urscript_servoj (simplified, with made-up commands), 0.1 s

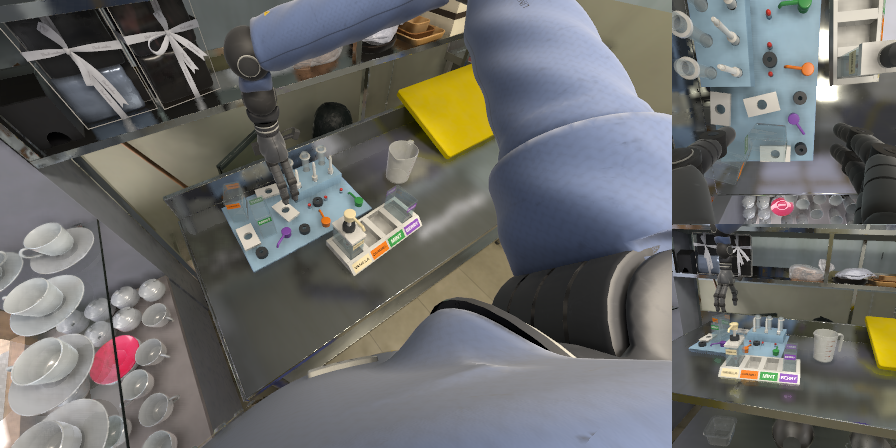R joints 107 29 -114 108 -71 9 -18, 728 -108 242, 0 0 -100, -100 -10 0, 127, tips 0 -75 177, 15 74 178, -15 74 178. Torso joints 850. Head -24 53. Camera 126 -35 806, 54 -24 -80, -40 -92 0
servoj([1.8641, 0.5063, -1.9948, 1.8808, -1.2351, 0.1564, -0.3225])
rq_move(42)
set_thumb([0.000, -0.075, 0.177])
set_index([0.015, 0.074, 0.178])
set_middle([-0.015, 0.074, 0.178])
set_torso([0.850])
set_head([-0.4109, 0.9293])

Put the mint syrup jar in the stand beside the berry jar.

servoj([1.8397, 0.4173, -1.9889, 1.8144, -1.2140, 0.1529, -0.2763])
rq_move(41)
set_thumb([0.000, -0.076, 0.177])
set_index([0.015, 0.075, 0.178])
set_middle([-0.015, 0.075, 0.178])
set_head([-0.4104, 0.9282])
